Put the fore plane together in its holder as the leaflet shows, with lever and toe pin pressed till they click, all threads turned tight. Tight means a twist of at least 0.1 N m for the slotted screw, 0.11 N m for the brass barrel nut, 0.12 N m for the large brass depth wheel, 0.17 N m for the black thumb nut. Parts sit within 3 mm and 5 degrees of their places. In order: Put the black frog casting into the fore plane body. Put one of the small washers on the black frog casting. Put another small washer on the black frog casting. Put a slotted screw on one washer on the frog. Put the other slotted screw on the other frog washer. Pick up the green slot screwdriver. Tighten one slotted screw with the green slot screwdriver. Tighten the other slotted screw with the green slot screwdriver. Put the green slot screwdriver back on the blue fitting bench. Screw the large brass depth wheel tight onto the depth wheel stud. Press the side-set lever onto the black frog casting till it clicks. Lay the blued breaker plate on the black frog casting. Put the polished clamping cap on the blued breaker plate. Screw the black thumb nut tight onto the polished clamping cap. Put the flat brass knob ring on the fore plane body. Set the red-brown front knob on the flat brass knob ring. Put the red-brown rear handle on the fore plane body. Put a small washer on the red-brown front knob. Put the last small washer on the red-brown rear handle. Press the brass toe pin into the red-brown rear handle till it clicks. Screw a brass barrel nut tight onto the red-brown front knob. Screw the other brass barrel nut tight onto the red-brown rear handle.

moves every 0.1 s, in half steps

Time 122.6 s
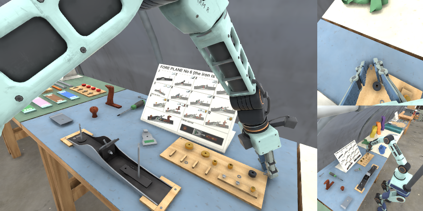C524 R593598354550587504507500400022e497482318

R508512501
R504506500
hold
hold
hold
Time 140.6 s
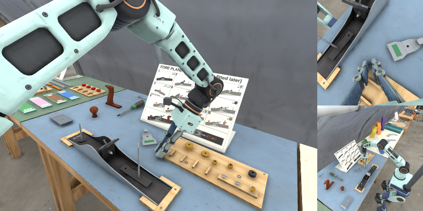C524 R507599374451586491481500598011e481488340

R502490500
R502482500
R500478500
R498480500
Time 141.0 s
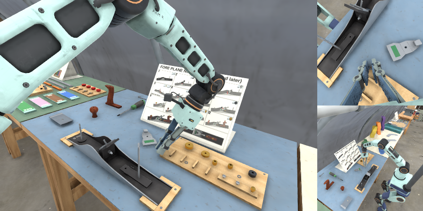C524 R508595374451587491482499598011e481487339

R498488500
hold
hold
R512490497500484496500
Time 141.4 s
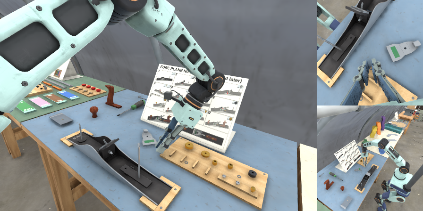C524 R508594374451587491482500598011e480486339

R525480493503466494500
R540486489503454494500
R552498484500444496500
R558502485498440498500
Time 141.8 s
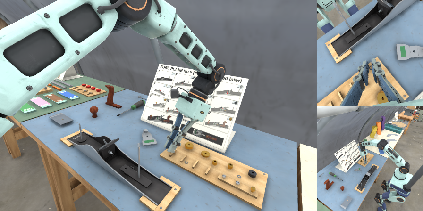C524 R518591371461589475445500584011e482489340

R556502485498440500500
R548500486498450502500
R536500488498462504500
R519502494498480502500
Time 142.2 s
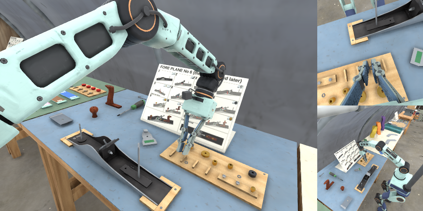C524 R527591369470587461420499561011e485497342

R506502499498492500500
hold
hold
R500512500
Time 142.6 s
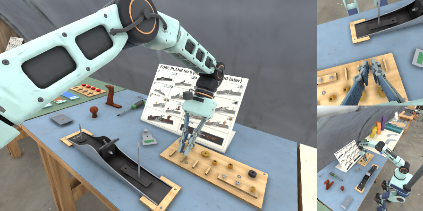C524 R527591369471587460419500559011e486498343

R500524500
R500522498500502500500
R500514500
R500510500
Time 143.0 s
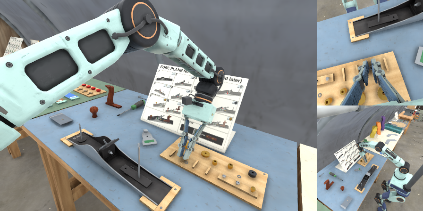C524 R527596368471587461420500560011e486500344

R500510500
hold
hold
R500500500500500500507
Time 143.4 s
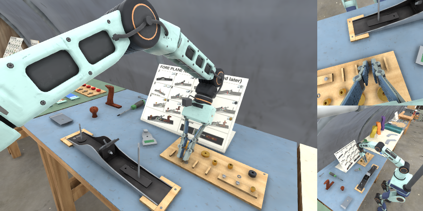C524 R527597368471587461420500560011e486500344

hold
hold
hold
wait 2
R500502500516500488500
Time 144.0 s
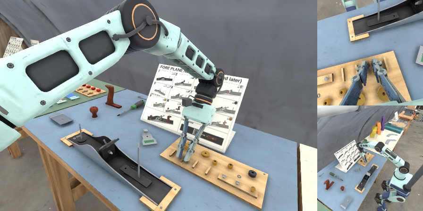C524 R528597368471588462420500560018e486500344

R500504500531500476500e451402474
R500498500540500469500
R502502500542500467500
R502502500538500472500
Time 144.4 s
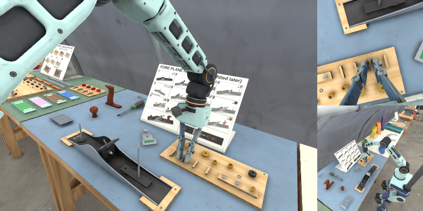C524 R528598369490599486420500560018e476479335

R500500500529500477500
R502500502516502488500
hold
R502500500500500500500
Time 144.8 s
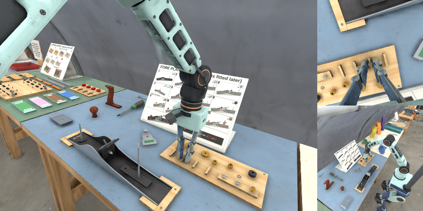C524 R528598369500600501420500560018e472471329

hold
R500500500500500500491
R500500500
hold
hold
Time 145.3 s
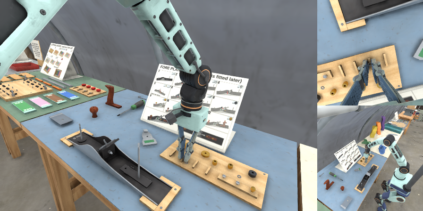C524 R528598369500600501420500560011e472471329

R498496500500500500497
R492476501
R482454502498500500500
R462434501496500498500
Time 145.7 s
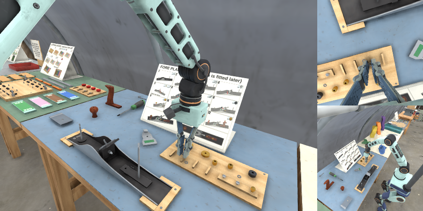C524 R526592369500600500420500560011e469468327

R443426503497500496500
R431422506497500496500
R427428507494500497500
R416442508495500495500
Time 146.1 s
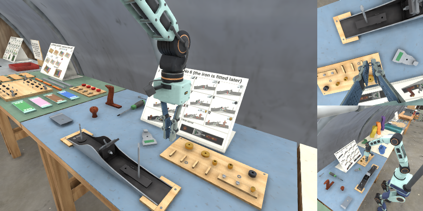C524 R514578370504600499420504560011e456458319

R407456507493498495500
R400474508493498495500
R398490510493500495500
R398502508493500493500
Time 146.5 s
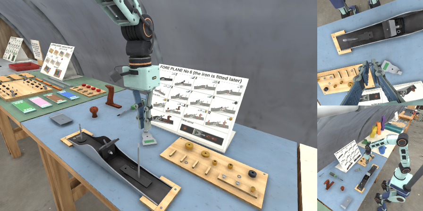C524 R490569372509599494420511559011e444453313

R396508508495500493500
R398516508495500495500
R400524508493500495500
R406536509495500495500e459512523
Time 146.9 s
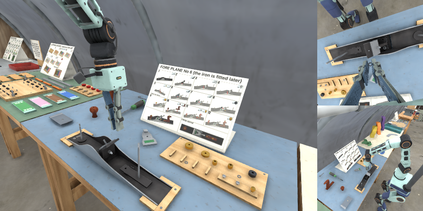C524 R467572374515598489421518559011e436452312

R412544508495500495500
R429538506
R451530504498500498500
R474516501
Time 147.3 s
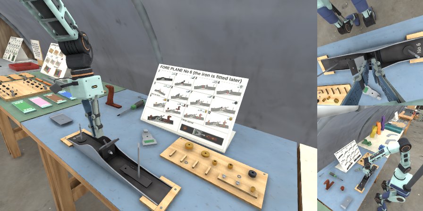C524 R452581375518597487422523558011e428456318

R492504501
hold
hold
R497504494
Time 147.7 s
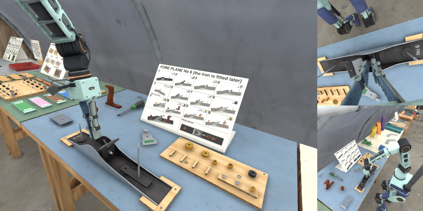C524 R450581375518597487422522558011e428456318

R493510487
R497524488
R505538491
R509544493
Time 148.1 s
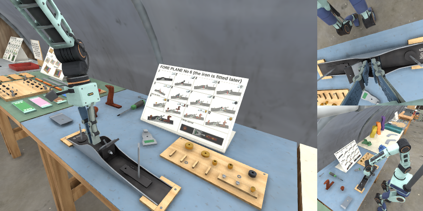C524 R450585373518597487422522558011e427457320

R509542493
R507534495
R504524498
R502518498
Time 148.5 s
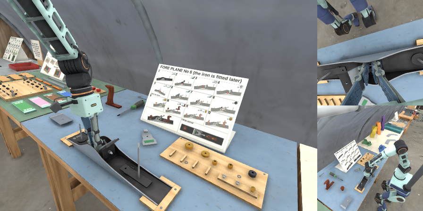C524 R452594371518597487422522558011e427459324

R502512498
R502506498
hold
hold
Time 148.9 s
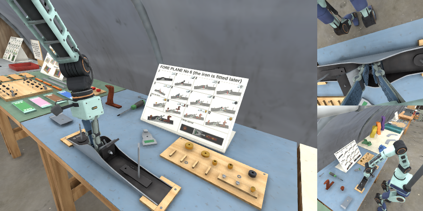C524 R452596371518597487422522558011e427460325

R500500500500500500504
hold
hold
hold
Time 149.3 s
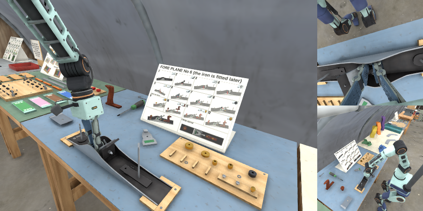C524 R452596371518598487422522558014e427460325

hold
hold
R496472503
R491442507
R495428507
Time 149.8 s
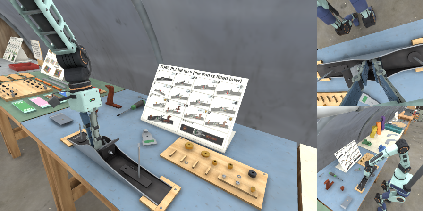C524 R451590372518598487422522558015e428457321

R509428507
R544442499500498502500
R580452489
R596460485500498502500
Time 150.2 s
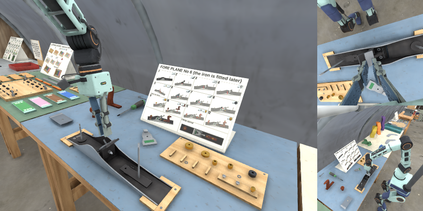C524 R463575371517598488421521557015e433453313

R600460486502498502500
R601466484502498502500
R601474484502498502500
R603484482502496504500
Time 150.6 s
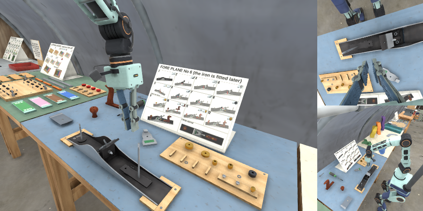C524 R483568368515598489419518556015e440451310

R603496480502496504500
R605508478503494504500
R601518480505494505500
R599526480505494505500
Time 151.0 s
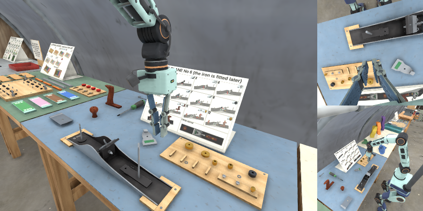C524 R508570363510599492416512553015e450453313

R601532478505494505500e553524530
R602532476505494505500
R599530478505494505500
R600530476505494505500
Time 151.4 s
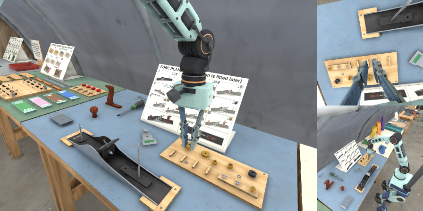C524 R528577359505600495413507550015e463460319

R600530476505494505500
R598526475505494505500
R596524475503494504500
R577520481504496502500
